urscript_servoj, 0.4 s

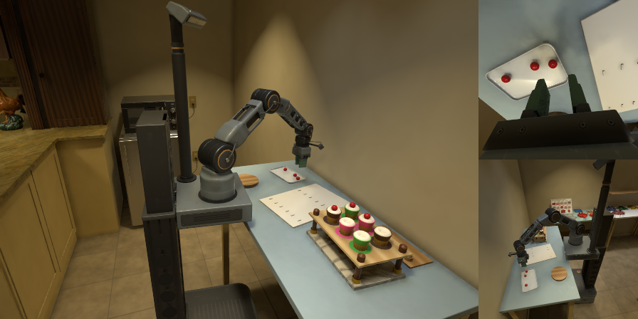R joints -30 48 78 -1 54 27, 538 269 966, 0 -1 -100, 5 -100 1, 33. Torso joints 580. Base. Camera -61 -987 1522, 19 91 -37, 98 -20 1
servoj([-0.5150, 0.8424, 1.3691, -0.0098, 0.9341, 0.4684])
rq_move(165)
set_torso([0.580])
set_base([0.000, 0.000, 0.0000])

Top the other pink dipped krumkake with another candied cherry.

servoj([-0.5939, 1.0060, 1.1971, -0.0069, 0.9377, 0.4887])
set_base([0.000, 0.000, 0.0002])
